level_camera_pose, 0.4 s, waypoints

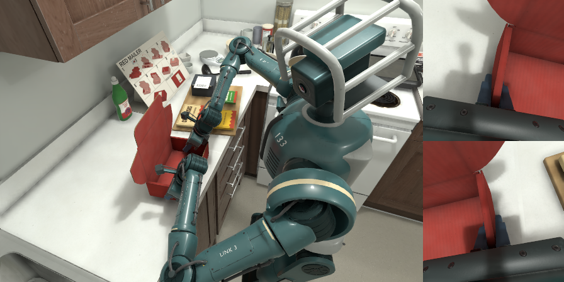R -124 747 755, -52 85 12, 23 1 97, 9. L -171 748 524, -51 85 11, 23 1 97, 9. Base. Camera 788, -2 69 73, 100 3 0
R469687439448585512523501597009 L457687381449585511523501597009 B500500500

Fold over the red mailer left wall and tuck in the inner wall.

R472688454450585517535501594000 L453688398450585517535501594000
